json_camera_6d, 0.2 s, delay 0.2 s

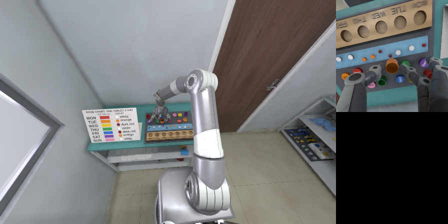R -53 68 1015, 1 64 76, -98 -15 13, 31, tips 0 -28 175, 30 96 176, 0 26 178, -30 95 176. Base. Camera 921, 0 -65 -76
{"arm": {"position": [-0.053, 0.068, 1.015], "rotation": [-0.197, 0.750, -0.631, -0.980, -0.147, 0.131], "gripper": 0.031, "thumb": [0.000, -0.028, 0.175], "index": [0.030, 0.096, 0.176], "middle": [0.000, 0.026, 0.178], "ring": [-0.030, 0.095, 0.176]}, "base": [0.000, 0.000, 0.000]}

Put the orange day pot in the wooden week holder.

{"arm": {"position": [-0.086, 0.139, 0.964], "rotation": [-0.196, 0.743, -0.639, -0.981, -0.151, 0.125], "gripper": 0.017, "thumb": [0.000, -0.023, 0.174], "index": [0.030, 0.095, 0.176], "middle": [0.000, 0.018, 0.175], "ring": [-0.030, 0.095, 0.176]}, "base": [0.000, 0.000, 0.000]}
